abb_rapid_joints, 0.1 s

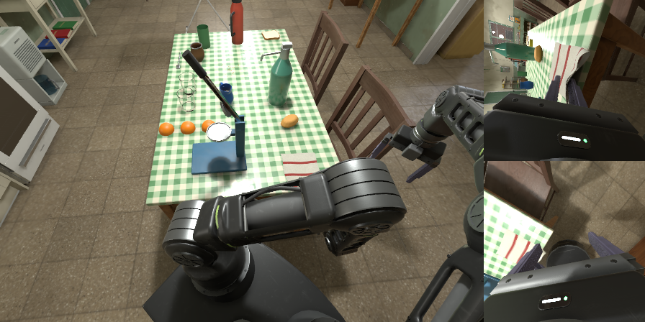R joints -27 48 -21 67 -5 71 14, 610 -85 946, 0 0 -100, 0 -100 0, 110. L joints -56 68 -16 117 -81 62 77, 476 93 795, 63 62 -47, -33 -32 -88, 21. Torso joints 530. Camera 27 45 1526, 43 36 -83, 64 -77 0
T_ROB_R: MoveAbsJ [-27.3,47.9,-20.5,67.5,-4.8,71.1,14.3], vmax, fine, tool0;
T_ROB_R: g_MoveTo 110.0;
T_ROB_L: MoveAbsJ [-56.0,67.8,-16.1,116.7,-81.3,61.9,76.7], vmax, fine, tool0;
T_ROB_L: g_MoveTo 21.3;
Set_torso [529.9];

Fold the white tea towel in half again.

T_ROB_L: g_MoveTo 0.1;
